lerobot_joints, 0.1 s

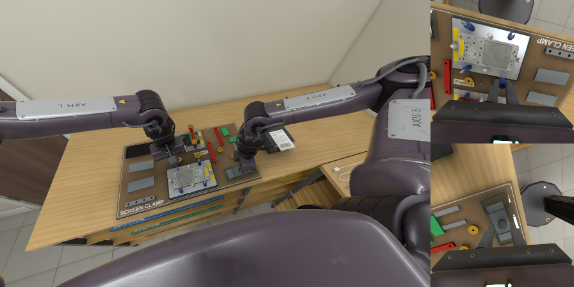R joints 105 52 -124 124 -66 -5 81, 368 -209 63, 0 0 -100, -98 20 0, 34. L joints 103 21 -113 101 -70 9 -4, 450 62 104, 0 0 -100, -13 99 0, 13. Torso joints 775. Base. Camera 127 -21 627, 57 -16 -81, -27 -96 0
{"right_j1.pos": 104.6, "right_j2.pos": 51.8, "right_j3.pos": -124.2, "right_j4.pos": 124.3, "right_j5.pos": -66.1, "right_j6.pos": -5.1, "right_j7.pos": 80.6, "right_grip.pos": 31, "left_j1.pos": 103.1, "left_j2.pos": 21.2, "left_j3.pos": -113.0, "left_j4.pos": 101.1, "left_j5.pos": -69.9, "left_j6.pos": 8.6, "left_j7.pos": -3.6, "left_grip.pos": 12, "t1.pos": 775.0, "forward.pos": 0.0, "left.pos": 0.0, "turn_left.pos": 0.0}

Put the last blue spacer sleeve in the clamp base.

{"right_j1.pos": 104.6, "right_j2.pos": 51.8, "right_j3.pos": -124.2, "right_j4.pos": 124.3, "right_j5.pos": -66.1, "right_j6.pos": -5.1, "right_j7.pos": 80.6, "right_grip.pos": 31, "left_j1.pos": 102.6, "left_j2.pos": 20.9, "left_j3.pos": -113.3, "left_j4.pos": 100.8, "left_j5.pos": -69.5, "left_j6.pos": 8.2, "left_j7.pos": -3.7, "left_grip.pos": 0, "t1.pos": 775.0, "forward.pos": 0.0, "left.pos": 0.0, "turn_left.pos": 0.0}
